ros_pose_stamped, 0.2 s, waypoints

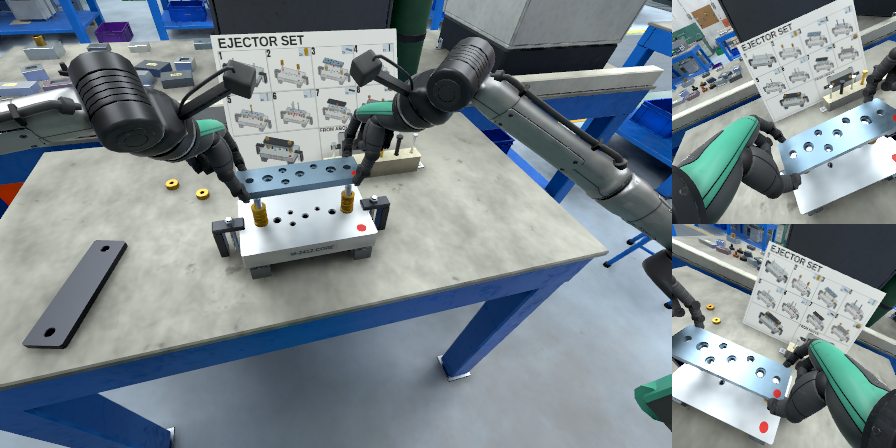R 545 -169 168, -1 31 -95, 100 1 -1, 33, tips 16 14 125, 15 81 125, 6 45 62, -10 43 56, -22 42 51. L 542 13 168, 0 -31 -95, -100 0 0, 33, tips 17 -15 125, 17 -81 126, 6 -45 62, -10 -43 56, -22 -42 51. Base. Head -15 39. Camera 145 -22 478, 65 -20 -73, -26 -97 4
right_pose: {position: {x: 0.5450, y: -0.1688, z: 0.1682}, orientation: {x: -0.694, y: -0.702, z: -0.109, w: 0.116}}
right_gripper: {position: 0.0332}
right_thumb: {thumb_x: 0.0158, thumb_y: 0.0145, thumb_z: 0.1246}
right_index: {index_x: 0.0151, index_y: 0.0806, index_z: 0.1252}
right_middle: {middle_x: 0.0063, middle_y: 0.0446, middle_z: 0.0625}
right_ring: {ring_x: -0.0100, ring_y: 0.0432, ring_z: 0.0556}
right_little: {little_x: -0.0222, little_y: 0.0422, little_z: 0.0507}
left_pose: {position: {x: 0.5417, y: 0.0135, z: 0.1680}, orientation: {x: 0.699, y: -0.698, z: 0.110, w: 0.111}}
left_gripper: {position: 0.0329}
left_thumb: {thumb_x: 0.0170, thumb_y: -0.0153, thumb_z: 0.1246}
left_index: {index_x: 0.0172, index_y: -0.0815, index_z: 0.1256}
left_middle: {middle_x: 0.0063, middle_y: -0.0450, middle_z: 0.0623}
left_ring: {ring_x: -0.0103, ring_y: -0.0427, ring_z: 0.0556}
left_little: {little_x: -0.0222, little_y: -0.0422, little_z: 0.0508}
base: {forward: 0.0000, left: 0.0000, turn_left: 0.000}
head: {pan: -0.261, tilt: 0.682}

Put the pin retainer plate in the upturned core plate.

right_pose: {position: {x: 0.5439, y: -0.1753, z: 0.1649}, orientation: {x: -0.699, y: -0.697, z: -0.107, w: 0.119}}
right_gripper: {position: 0.0186}
right_thumb: {thumb_x: 0.0207, thumb_y: 0.0526, thumb_z: 0.1135}
right_index: {index_x: 0.0198, index_y: 0.0430, index_z: 0.1143}
right_middle: {middle_x: 0.0063, middle_y: 0.0449, middle_z: 0.0633}
right_ring: {ring_x: -0.0101, ring_y: 0.0433, ring_z: 0.0555}
right_little: {little_x: -0.0218, little_y: 0.0422, little_z: 0.0507}
left_pose: {position: {x: 0.5440, y: 0.0086, z: 0.1660}, orientation: {x: 0.695, y: -0.702, z: 0.107, w: 0.113}}
left_gripper: {position: 0.0173}
left_thumb: {thumb_x: 0.0183, thumb_y: -0.0522, thumb_z: 0.1137}
left_index: {index_x: 0.0197, index_y: -0.0432, index_z: 0.1144}
left_middle: {middle_x: 0.0063, middle_y: -0.0450, middle_z: 0.0622}
left_ring: {ring_x: -0.0097, ring_y: -0.0413, ring_z: 0.0567}
left_little: {little_x: -0.0218, little_y: -0.0422, little_z: 0.0510}
base: {forward: -0.0003, left: -0.0005, turn_left: 0.000}
head: {pan: -0.261, tilt: 0.680}
